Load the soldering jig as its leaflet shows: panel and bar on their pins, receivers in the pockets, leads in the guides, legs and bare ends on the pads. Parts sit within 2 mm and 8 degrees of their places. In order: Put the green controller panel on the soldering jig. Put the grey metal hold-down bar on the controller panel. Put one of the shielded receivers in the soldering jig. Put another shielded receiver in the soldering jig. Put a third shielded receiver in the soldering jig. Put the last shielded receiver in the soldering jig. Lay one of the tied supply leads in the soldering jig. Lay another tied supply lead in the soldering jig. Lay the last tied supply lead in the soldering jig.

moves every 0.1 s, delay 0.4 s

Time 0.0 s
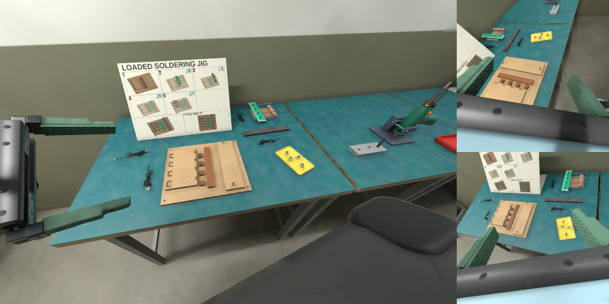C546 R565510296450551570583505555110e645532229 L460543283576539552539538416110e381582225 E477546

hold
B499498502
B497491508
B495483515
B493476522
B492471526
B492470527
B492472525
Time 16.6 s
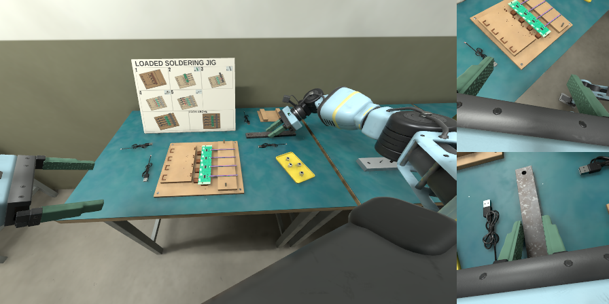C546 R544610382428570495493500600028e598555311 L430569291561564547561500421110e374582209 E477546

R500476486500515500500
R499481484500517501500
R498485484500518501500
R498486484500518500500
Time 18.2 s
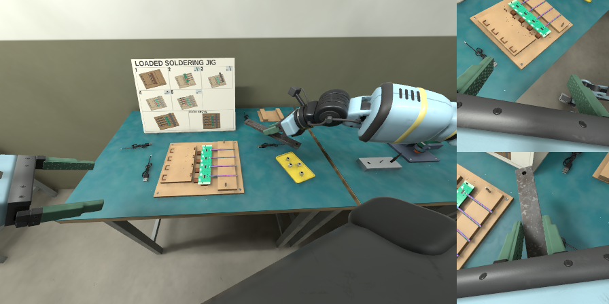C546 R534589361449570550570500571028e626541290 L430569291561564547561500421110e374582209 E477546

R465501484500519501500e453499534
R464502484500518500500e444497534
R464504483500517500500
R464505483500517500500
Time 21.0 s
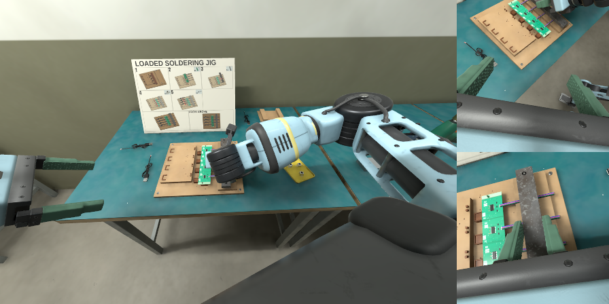C546 R495604342497569572600500504028e570549320 L430569291561564547561500421110e374582209 E477546

hold
hold
R500501500500501500510
R500501500500501500505
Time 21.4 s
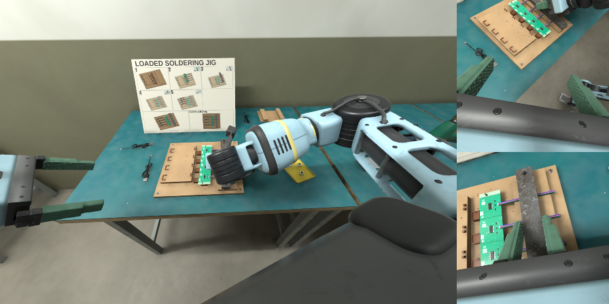C546 R495605342497569572600500505028e570550320 L430569291561564547561500421110e374582209 E477546

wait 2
R500497500
R500489499
R501481496
R501474491e500484501
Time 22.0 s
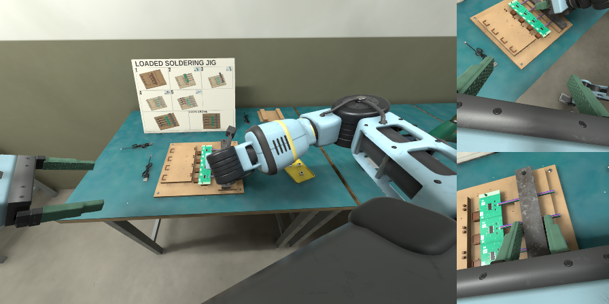C546 R495605342497569572600500504033e570550320 L430569291561564547561500421110e374582209 E477546

R501473487
R500475487
R500480489
R501486492
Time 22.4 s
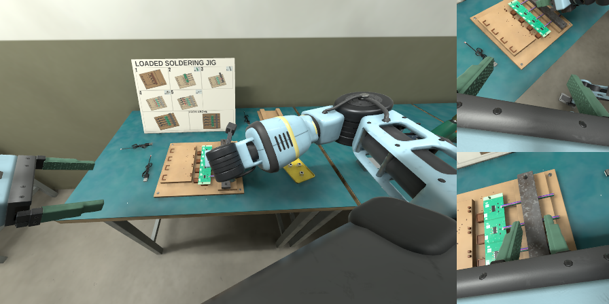C546 R495601342497569572600500504033e570548320 L430569291561564547561500421110e374582209 E477546

R501491495
R500496498
hold
hold
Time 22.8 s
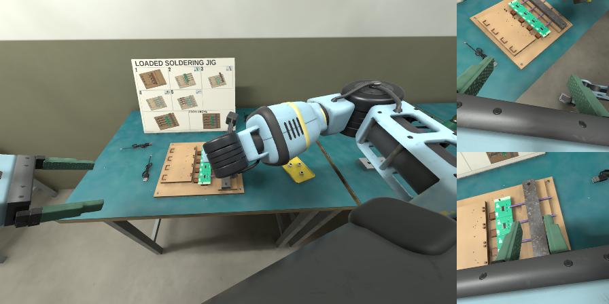C546 R495590336497569572600500504033e569542320 L430569291561564547561500421110e374582209 E477546

hold
B500502499
B501506496
B501510493
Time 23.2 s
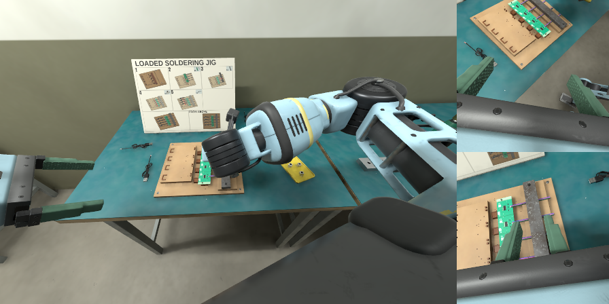C546 R495587335497569572600500504033e569541320 L430569291561564547561500421110e374582209 E477546

B501514491
B502517488
B503521486
B503525484
B503528481
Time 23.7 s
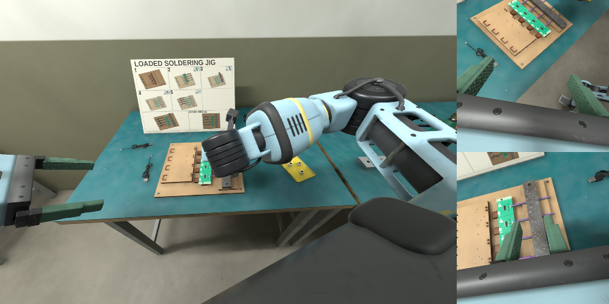C546 R495588335497569572600500504033e569541320 L430569291561564547561500421110e374582209 E477546

B503530479
B504532478
B504534477
B504536476
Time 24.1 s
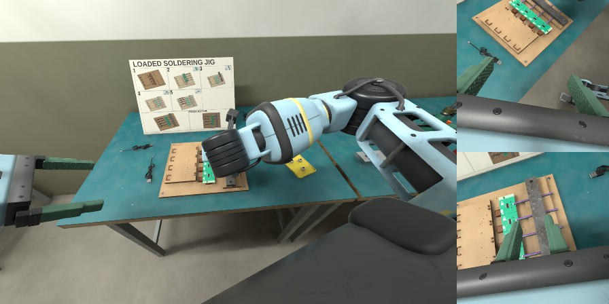C546 R495588335497569572600500504033e569541320 L430569291561564547561500421110e374582209 E477546

B504537475
B505538474
R500500500 B505538474
B505538475
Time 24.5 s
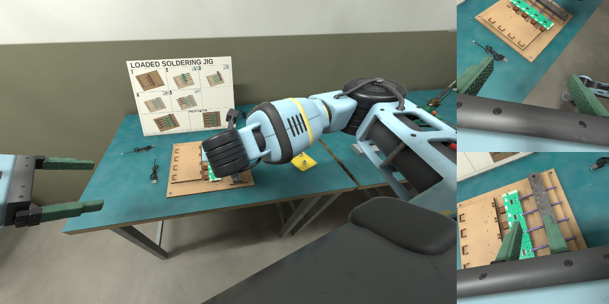C546 R495588335497569572600500504033e569541320 L430569291561564547561500421110e374582209 E477546

B504537475
B504535476
B504533477
B504532479
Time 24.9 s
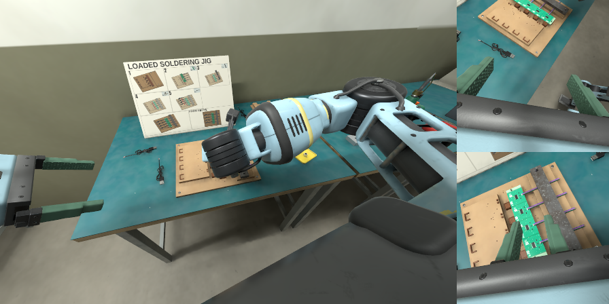C546 R495588335497569572600500504033e569541320 L430569291561564547561500421110e374582209 E477546

B503530480
B503527482
B503523484
B502519486
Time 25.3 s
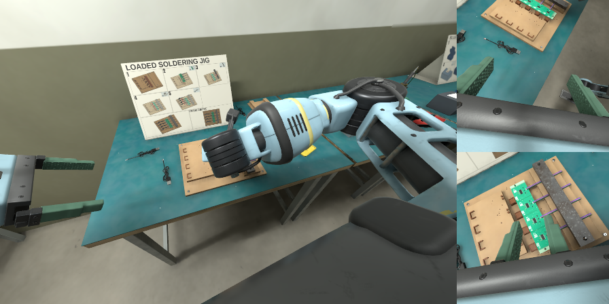C546 R495587335497569572600500504033e569541321 L430569291561564547561500421110e375582209 E477546

B501516489
B501512492
B501508494
B501504497
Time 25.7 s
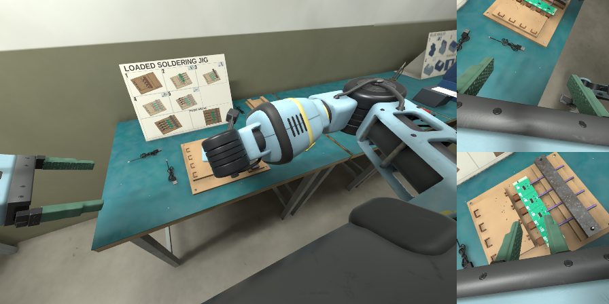C546 R495587335497569572600500504033e569541321 L430569291561564547561500421110e375582209 E477546

hold
hold
R502500501500501500489
R509501505500504500500
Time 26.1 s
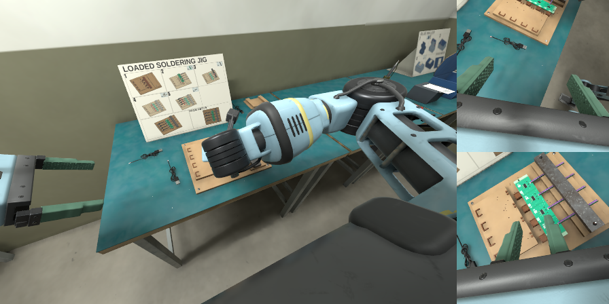C546 R495587335497569572600500504033e570541321 L430569291561564547561500421110e375582209 E477546

R517502510500508500500e509494499
R527502516499513500500e512488498
R534502520499516500500e517492497
R538503522499518500500e522500497
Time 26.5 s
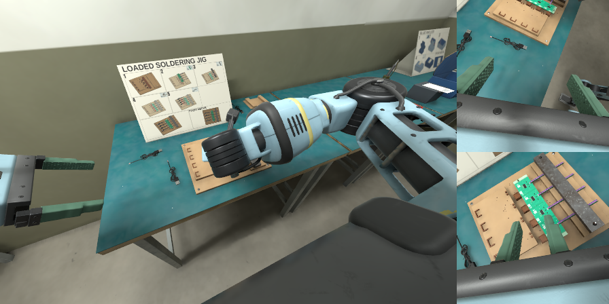C546 R496588335498569572600500503028e569541320 L430569291561564547561500421110e374582209 E477546

R540504523499519500500e521504496
R540505523499519500500e520504496
R539504523500519500500e517502496
R539505522499519500500e516503496
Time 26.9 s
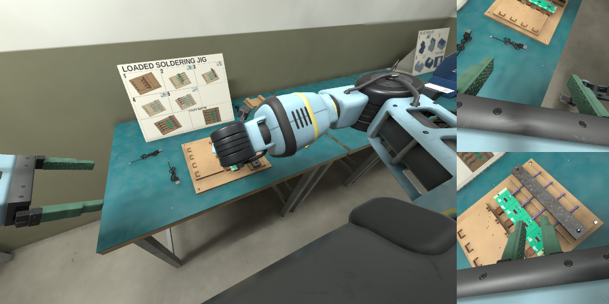C546 R506589341510570571599500485022e575539320 L430569291561564547561500421110e375582209 E477546

R540503523499519500500e518502495
R540504523500519500500e516503495
R539505523500518500500e512503496
R539505523499518501500e511503496
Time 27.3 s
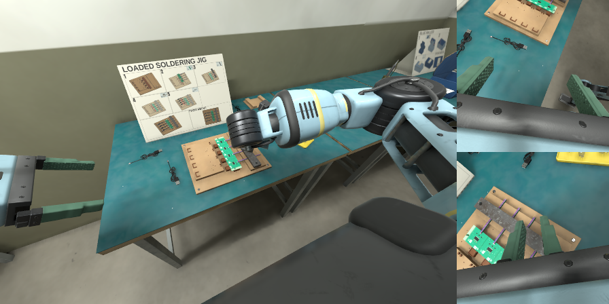C546 R524591351530571564591500458022e584540318 L430569291561564547561500421110e374582209 E477546

R539505523499519501500e511503496
R539505523500519500500e507503497
R538506522500518500500e503503499
R535505520500516501500
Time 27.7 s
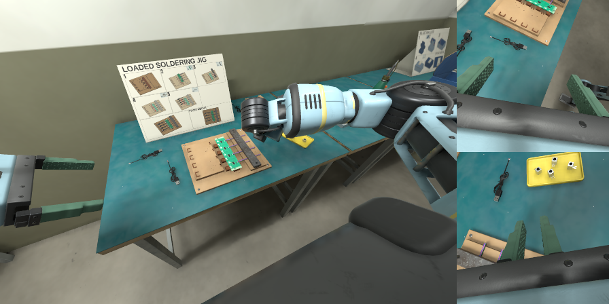C546 R541592361546572553575500434022e590541316 L430569291561564547561500421110e374582209 E477546

R530505517500514500500
R522502513500510500500
R513502508500506500500
R507501504500503500500
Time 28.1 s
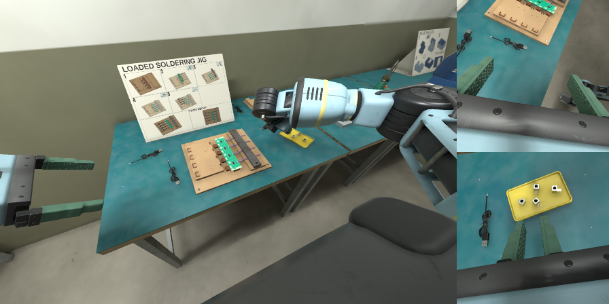C546 R559595371558573537554500416022e593542315 L430569291561564547561500421110e374582209 E477546

hold
hold
R500500500501500500500
R500500500
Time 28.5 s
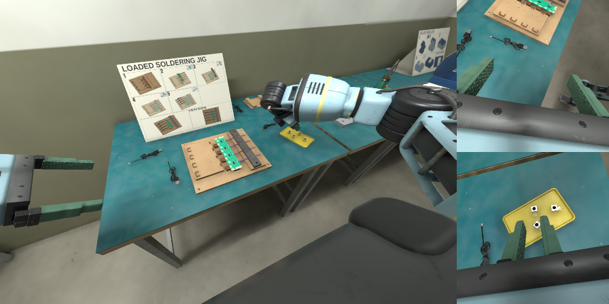C546 R569596377563573526539499408022e594543314 L430569291561564547561500421110e374581209 E477546

hold
R501501500500500500496
R508507503
R517515506500501500500
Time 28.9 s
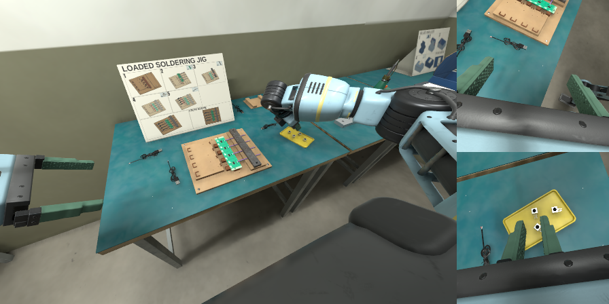C546 R570596377563573526538500408022e594543315 L430569291561564547561500421110e374581209 E477546

R522520508
R521521508
R515519506
R509514504500500501500
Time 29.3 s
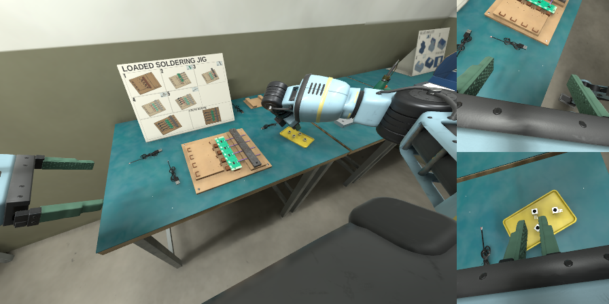C546 R571597378563573526538500408018e594544314 L430569291561564547561500421110e375581209 E477546

R503508501
R501502500500500500500
hold
hold
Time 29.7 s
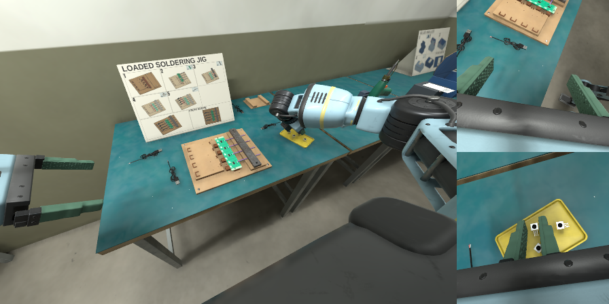C546 R579606381563573526537500407018e597547313 L430569291561564547561500421110e374581209 E477546

R499500500500500500481
hold
R500500500
hold
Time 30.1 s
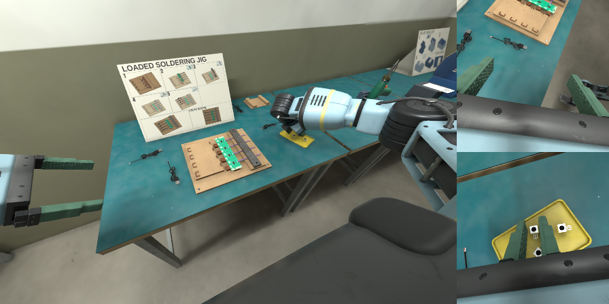C546 R580608381563573525537500407018e597548313 L430569291561564547561500421110e374581209 E477546

hold
hold
R500498500
R500488500
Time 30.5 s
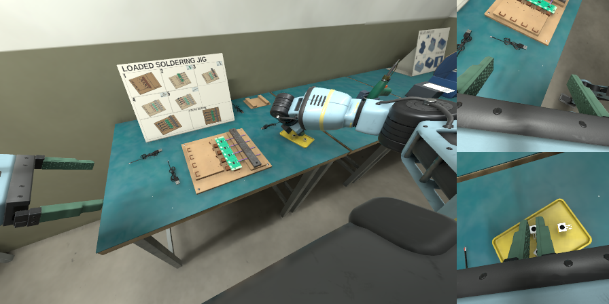C546 R580608381563573525537500407011e597548313 L430569291561564547561500421110e374581209 E477546

R498479499500499500500
R492479496500492500500
R487485492500485500500
R485490490500482500500e516491492
R483495489500482500500e513492493
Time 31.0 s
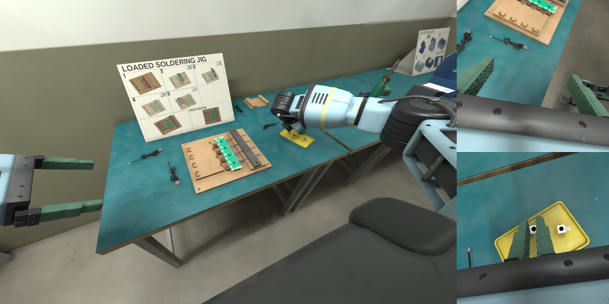C546 R580604381563573526537500407011e597548313 L430569291561564547561500421110e374581209 E477546

R482496490500481500500
R482497490500481500500
R483496490500481500500
R483496490499481500500
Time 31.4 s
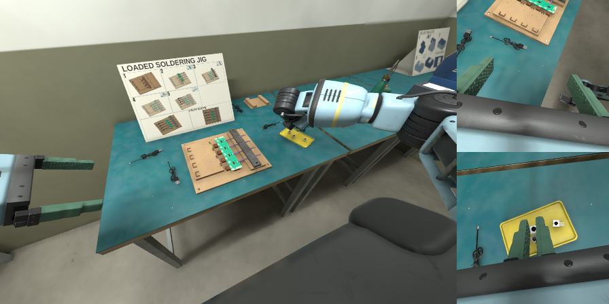C546 R574598378556573539557500418011e602544310 L430569291561564547561500421110e374581209 E477546

R483496489499481500500
R482497489500481500500
R482496490500481501500
R483496490500481501500
